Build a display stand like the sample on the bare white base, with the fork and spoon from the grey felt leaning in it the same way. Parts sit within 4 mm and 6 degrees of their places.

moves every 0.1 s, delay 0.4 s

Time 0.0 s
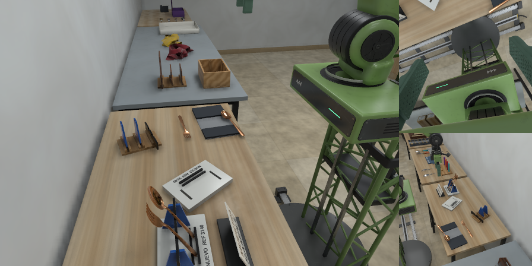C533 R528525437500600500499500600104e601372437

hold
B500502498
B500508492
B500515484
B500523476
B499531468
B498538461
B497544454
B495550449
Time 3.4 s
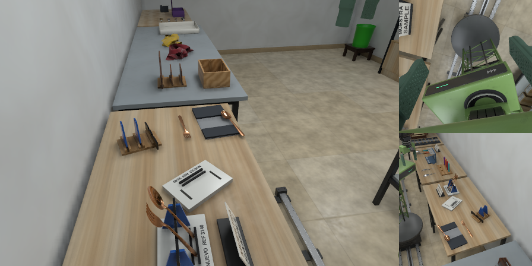C533 R577525392500600500575500566104e625372336

R500506500e500506500
R500510500e501512499
R500514500e502516498
R500518500e500519500
R500523500e498520502
R500526500e495521505
R500523500e498521503
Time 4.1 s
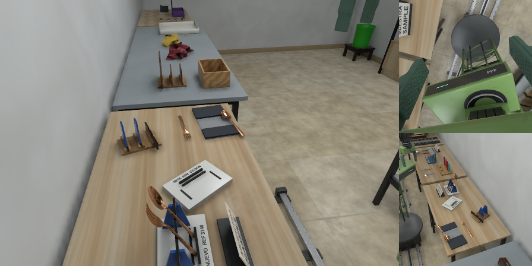C533 R577528391500600500575500566104e625375336

R500520500e500520500
R500519500e500520500
R500520500e500520500
R500519500e501520499
R500519500e500520500
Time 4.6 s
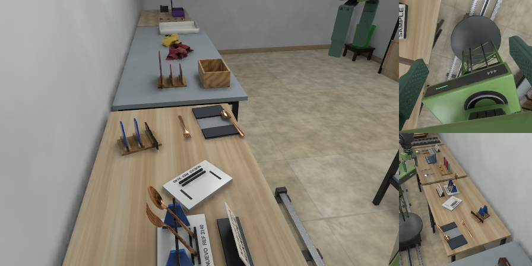C533 R577540391500600500575500566104e624386337

R500519500e500520500
R500519500e501520499
R500520500e500520500
R500520500e500520500
R500520500e500520500
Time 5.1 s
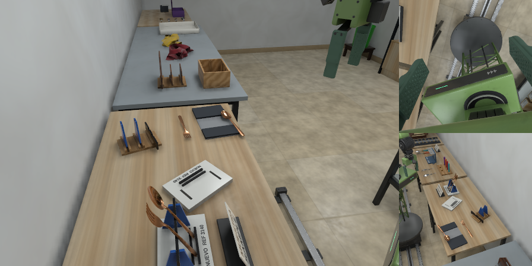C533 R578551391500600500575500566104e624397337

R500519500e501520499
R500520500e501520499
R500520500e500520500
R500520500e500520500
R500521500e500520500
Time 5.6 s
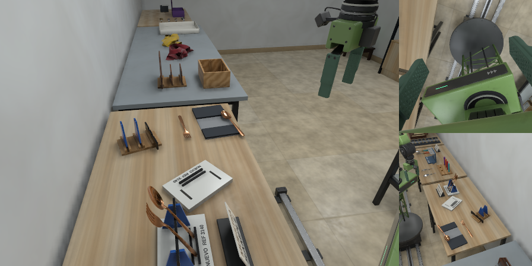C533 R578562391500600500575500566104e624408337

R500521500e500520500
R500519500e500520499
R500519500e501520499
R500520500e500520500
R500519500e501520499
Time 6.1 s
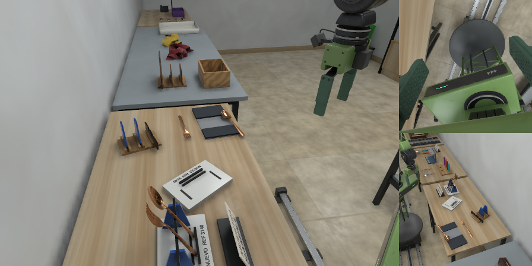C533 R578574391500600500575500566104e624419337

R500515500e504520496
R500510500e504516495
R500506500e502509497
hold
R500501500
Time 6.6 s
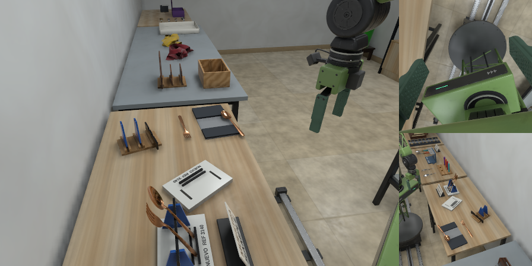C533 R578584391500600500575500566104e624430337

hold
hold
R492502503500500500460
R483503507500500500460
R468506512500500500460
R456508517500501500460
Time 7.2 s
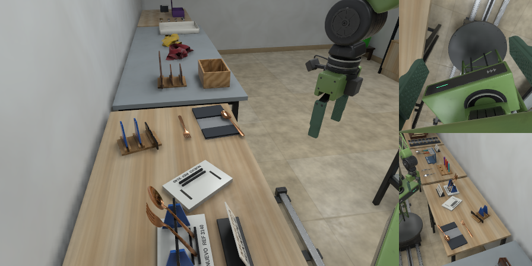C533 R578587391500600500575500566104e625435335

R445510522500502500460
R441510523500503500464
R439510523500503501500
R439511524500504501500
R439510524500504501500
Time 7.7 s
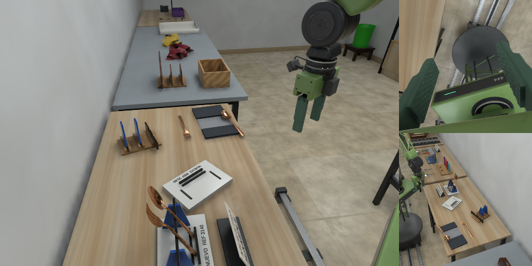C533 R564589397501600500576500565066e615436345

R438511523500504501500
R439511524501504501500
R439510524501504501500
R439510524500505501500
R439511524500505501500
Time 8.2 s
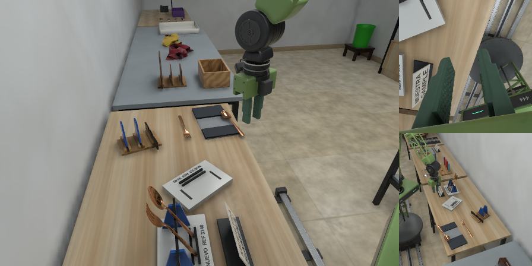C533 R531595410501600499580500560030e589444363

R439512524501504501500
R440511524501504501500
R439511524500504501500
R439511524500504501500
R439512524501504500500
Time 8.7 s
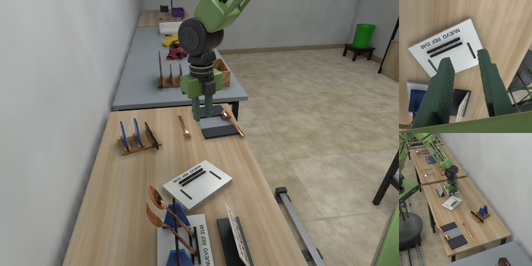C533 R497601423501600499585500553030e564456376

R439512524501504500500
R439513524500503501500
R441512525500503501500
R446512523
R454513519501501501500
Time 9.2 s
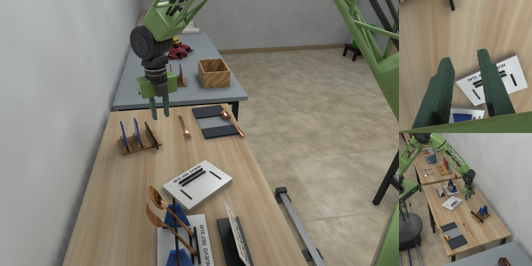C533 R464607436501600500589499546030e540473387

R468510513
R481507508
R492503504
hold
hold
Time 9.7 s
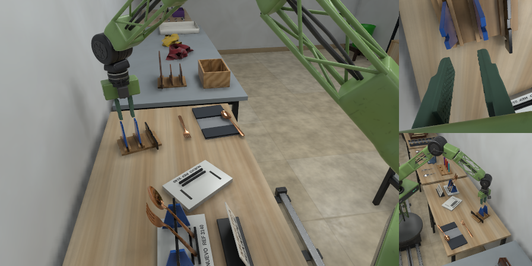C533 R433614448501600500591499542030e519495396

R501507500
R501514500500500501500
R501519500
R501519500
R499517500
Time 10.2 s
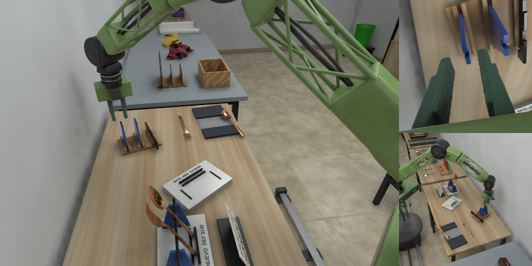C533 R428616450501600500591499542030e516500397

R500512500
R500507500
R500505500
hold
hold
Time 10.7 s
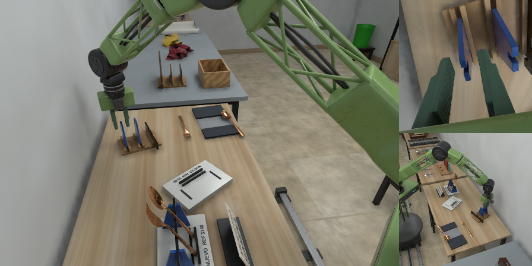C533 R429626450500600500591500542030e514503399

R500500500500500500470
hold
hold
hold
hold
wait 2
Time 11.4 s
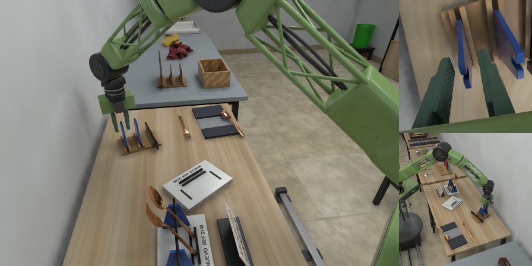C533 R429628450500600500591500542030e513504399

hold
hold
hold
R500492500
R501485499
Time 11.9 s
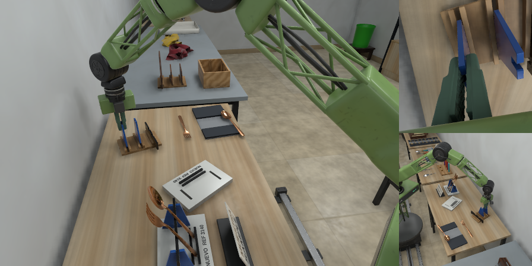C533 R429628450500600500591500542005e513504399

R507480493
R514481485
R526485472499498500500
R536493461499495499500
R541496456499493498500
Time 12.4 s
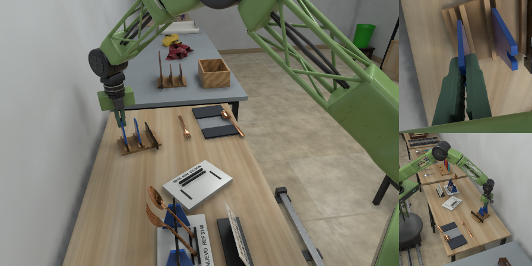C533 R429624450500600500591500542005e514502399

R542498454498493498500
R543500454497493498500
R544501454498492498500
R544502454498492498500
R544502453498492498500
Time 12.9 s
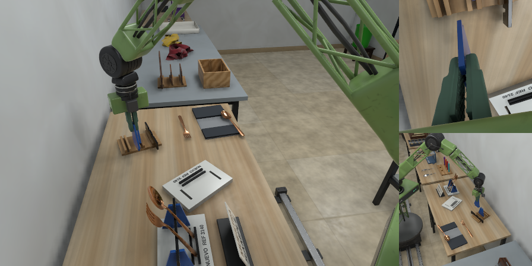C533 R446618431501600499587500549005e525486388

R543503454498492498500
R542505455498493498500
R538507459498495499500
R532507466498496499500
R521508477
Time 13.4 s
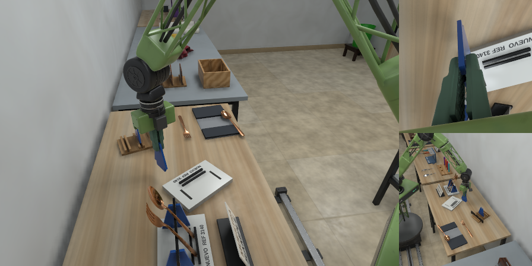C533 R470619405503600496579500562005e536471375

R511509488
R505506495
hold
hold
hold
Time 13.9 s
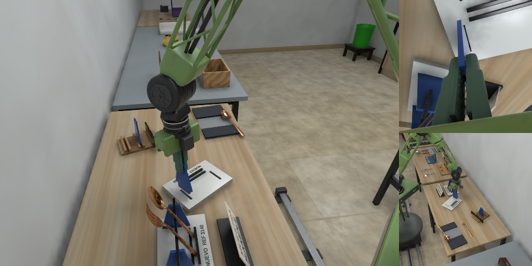C533 R487623387505600495574500567005e543464365

hold
R500502501
R499505501
R499506500
R500505500
R499503501
R498502502
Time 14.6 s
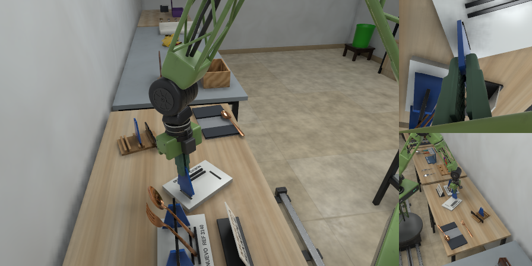C533 R488624386505600494574500567005e542464365

R499502501501499501500
R500504500
R501505499502500502500
R501504499503500503500
R502503498503500503500
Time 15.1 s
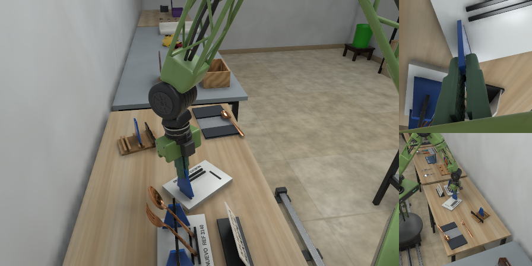C533 R487627387506600494574500567005e540466366

R502504498503500503500
R501504499
R500503499
R500503500
hold
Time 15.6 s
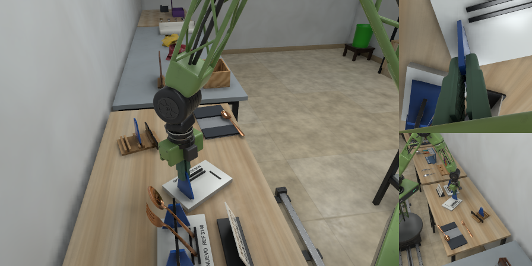C533 R488629386501600498574500568005e540466365

hold
R500500500
hold
hold
hold
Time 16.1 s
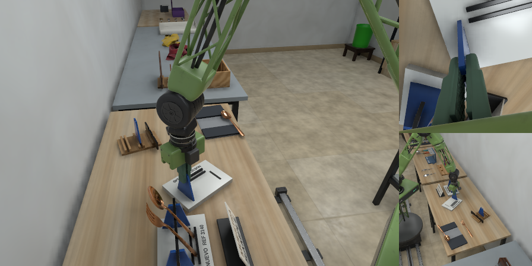C533 R488630386499600500573500568005e540466365

R500500500500500500516
hold
hold
hold
hold
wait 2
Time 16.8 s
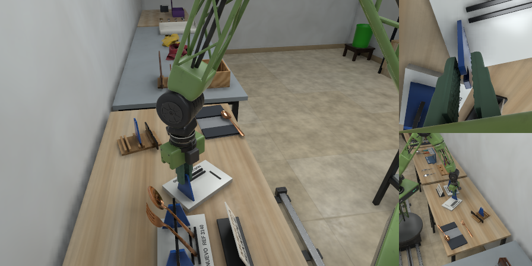C533 R488630386499600500573501568021e540466365

hold
hold
R500493500
R500485501
R498477503
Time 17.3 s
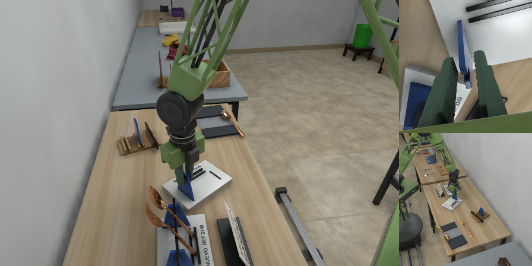C533 R488630386499600500573500568022e540466365

R494474508500501500508
R485478522500502500500
R474485537500503500500
R466491548500505499500
R464492551500507500500
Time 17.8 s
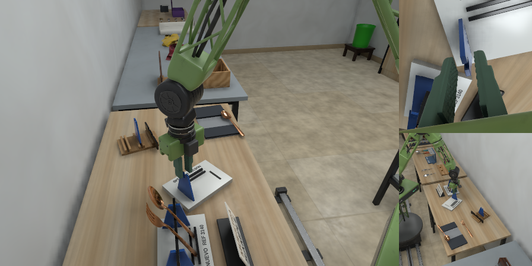C533 R487622387499600500574501568022e544463363

R464495552500508500500
R463496553501509500500
R462497553501508501500
R463497553500508501500
R464499553500508500500
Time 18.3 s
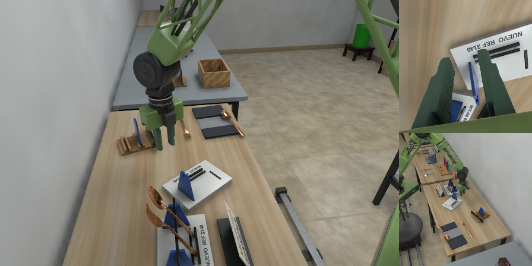C533 R471615410500600499580500560030e542466373

R464501552501508500500
R467502547501506501500
R471504540501504501500
R480507527
R489508514
